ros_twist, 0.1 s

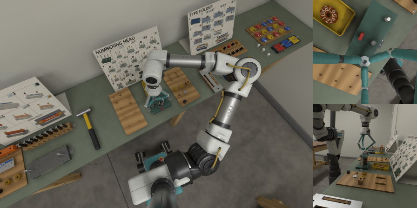R 438 -122 117, 0 -1 -100, -99 -12 1, 17, tips 0 -14 166, 13 8 167, -13 7 167. Camera 143 -26 868, 34 -12 -93, -35 -94 0

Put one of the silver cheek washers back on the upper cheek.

twist: {linear: {x: -0.001, y: 0.009, z: -0.006}, angular: {x: 0.00, y: 0.00, z: 0.00}}
gripper: {position: 0.002}
thumb: {thumb_x: 0.000, thumb_y: 0.000, thumb_z: 0.000}
index: {index_x: 0.000, index_y: 0.000, index_z: 0.000}
middle: {middle_x: 0.000, middle_y: 0.000, middle_z: 0.000}
